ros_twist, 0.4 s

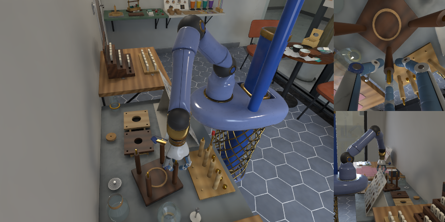R 386 359 159, -1 0 -100, -90 -44 1, 28, tips 0 -22 147, 19 11 146, -19 11 146. Base. Camera 522 784 815, -17 -75 -64, -98 20 2

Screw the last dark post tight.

twist: {linear: {x: 0.001, y: 0.001, z: 0.000}, angular: {x: 0.00, y: 0.00, z: 1.63}}
gripper: {position: 0.026}
thumb: {thumb_x: 0.000, thumb_y: -0.007, thumb_z: 0.005}
index: {index_x: 0.008, index_y: 0.005, index_z: 0.005}
middle: {middle_x: -0.008, middle_y: 0.005, middle_z: 0.005}
cmd_vel: {linear: {x: 0.000, y: 0.000}, angular: {z: 0.000}}
